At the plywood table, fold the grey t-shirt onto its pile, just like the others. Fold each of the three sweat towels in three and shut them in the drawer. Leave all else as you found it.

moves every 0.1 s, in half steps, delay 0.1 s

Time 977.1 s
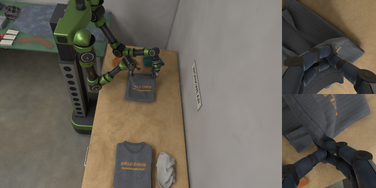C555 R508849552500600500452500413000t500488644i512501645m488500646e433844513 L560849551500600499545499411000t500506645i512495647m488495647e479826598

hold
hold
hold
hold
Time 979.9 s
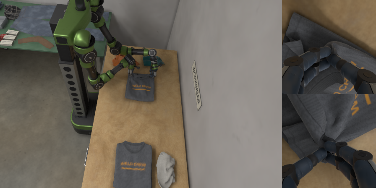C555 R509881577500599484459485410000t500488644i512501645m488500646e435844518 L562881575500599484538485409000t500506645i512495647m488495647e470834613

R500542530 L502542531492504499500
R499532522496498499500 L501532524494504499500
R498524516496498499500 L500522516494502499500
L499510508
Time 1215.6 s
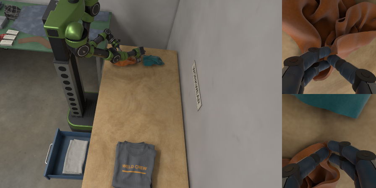C555 R526887629511599509546503411000t500491645i512506647m488505647e467801556 L476878640534591477575459448000t500505646i512494647m488495646e400824588

R498440498e500442500 L498442498e500444502
R498444498e502440502 L498444498e500444502
R498442500e502440502 L498444500e500444502
R498442498e502440502 L498444500e500444502
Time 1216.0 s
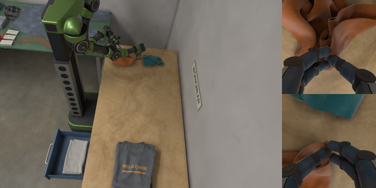C555 R526878629511599509546503411000t500491646i512506647m488506647e467792555 L476868639534591477575459448000t500505646i512494647m488495646e399815588

R498448498e505436505 L498450498e500444502
R498462498e509438507 L498462498e500452502
hold
hold
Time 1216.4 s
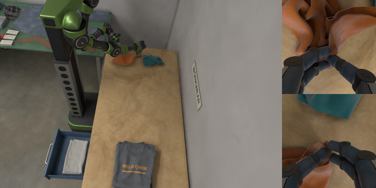C555 R526870629511599509546503411000t500491646i512506647m488506647e467783556 L476861639534591477575459448000t500505646i512494647m488495646e400806588

hold
hold
hold
R496498497
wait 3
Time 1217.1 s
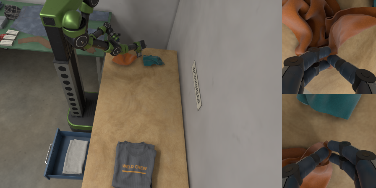C555 R525870629511599509546503411000t500491646i512506647m488506647e468780556 L476861639534591477575459448000t500505646i512494647m488495646e400805588

hold
hold
hold
hold
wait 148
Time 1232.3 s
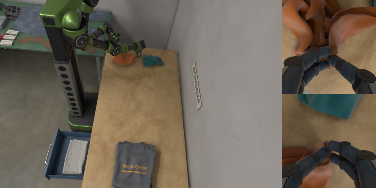C555 R525870630511599509546503411000t500491645i512506647m488506647e468780556 L476860640534591477575459448000t500505646i512494647m488495646e400805588

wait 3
R498496498 L498498500
R499494496500502500500 L500498502502502500500
R497492494500504500500 L503496504504506499500
R497490490500508500500 L507494509504508499500
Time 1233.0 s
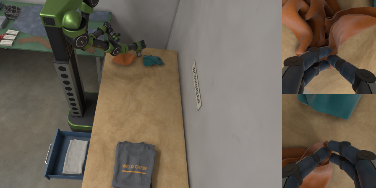C555 R526870630511599509546503411000t500491645i512506647m488506647e468780556 L476860640534591477575459448000t500505646i512494647m488495646e400805589

R498486488502510500500 L512490514506512497500
R498484484502514500500 L516488516508514497500
R499476480504518499500 L522484519511516495500
R498472473504520499500 L524480519513520494500t500471481
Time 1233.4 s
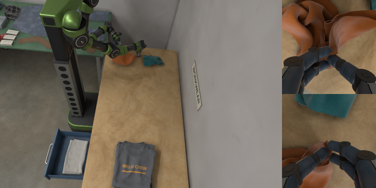C555 R526868628511599509541503409000t500491645i512506647m488506647e465785553 L478859642533592478571460442000t500505646i512494647m488495646e401806592

R498466469504524499500 L529472522513522492500
R499460466504526499500 L532468520515526492500
R501456464504528497500 L536464519517526492500
R501452460504528497500 L536462515517526494500
